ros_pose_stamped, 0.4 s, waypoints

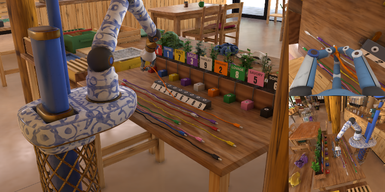R 502 318 928, 4 49 -87, -7 -87 -49, 6, tips 0 -12 144, 9 5 145, -10 5 145. Base. Camera -537 -1203 1505, 52 77 -38, 82 -57 -4
pose: {position: {x: 0.5018, y: 0.3183, z: 0.9284}, orientation: {x: -0.967, y: 0.041, z: -0.010, w: 0.253}}
gripper: {position: 0.0062}
thumb: {thumb_x: 0.0000, thumb_y: -0.0122, thumb_z: 0.1443}
index: {index_x: 0.0085, index_y: 0.0054, index_z: 0.1452}
middle: {middle_x: -0.0096, middle_y: 0.0054, middle_z: 0.1451}
base: {forward: 0.0000, left: 0.0000, turn_left: 0.000}

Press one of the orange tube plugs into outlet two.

pose: {position: {x: 0.5384, y: 0.2631, z: 0.9643}, orientation: {x: -0.985, y: 0.157, z: -0.034, w: 0.063}}
gripper: {position: 0.0384}
thumb: {thumb_x: 0.0000, thumb_y: 0.0167, thumb_z: 0.1235}
index: {index_x: -0.0289, index_y: -0.0158, index_z: 0.1068}
middle: {middle_x: 0.0282, middle_y: -0.0148, middle_z: 0.1081}
base: {forward: -0.0001, left: -0.0002, turn_left: 0.000}
